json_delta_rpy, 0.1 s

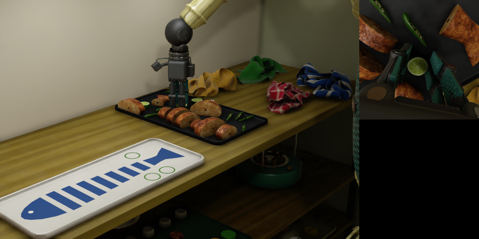R 694 -417 25, 0 1 -100, 0 -100 -1, 37. Base. Camera 353 1331 656, 18 -92 -36, -98 -19 0

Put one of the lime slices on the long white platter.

{"arm": {"position": {"x": 0.0, "y": 0.0, "z": 13.0}, "grip": 0.31}}
